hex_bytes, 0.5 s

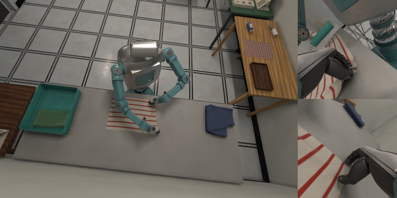R 126 1371 234, -5 100 -7, 99 4 -9, 50, tips 15 15 124, 21 79 125, 4 79 126. L 123 1381 531, 0 100 0, 100 0 -10, 0, tips 15 -40 123, 21 -55 124, 4 -54 124. Base. Camera 2195, 6 92 38, 100 -6 0

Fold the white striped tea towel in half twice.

81482D8707A780C8066C17FF7DA80080081E8007FF827801800800800800800800FFF800800800800800800800800800800800800
